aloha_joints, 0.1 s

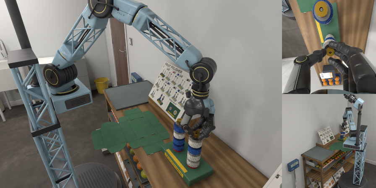R joints 58 43 -5 83 4 55 -41, 427 -673 239, -1 0 -100, 92 -40 -1, 22, tips 0 -19 174, 30 7 174, 0 26 178, -30 7 174. Torso joints 630. Base. Camera -86 -1053 740, 48 75 -45, 83 -56 -5
[1.013, 0.742, -0.089, 1.454, 0.069, 0.955, -0.707, 0.14, 0.000, -0.019, 0.174, 0.030, 0.007, 0.174, 0.000, 0.026, 0.178, -0.030, 0.007, 0.174, 0.630, 0.000, 0.000, 0.000]

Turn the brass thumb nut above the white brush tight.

[0.940, 0.750, -0.194, 1.451, 0.150, 0.965, -0.339, 0.04, 0.000, 0.000, 0.165, 0.030, 0.007, 0.174, 0.000, 0.003, 0.171, -0.030, 0.007, 0.173, 0.630, 0.000, 0.000, 0.000]
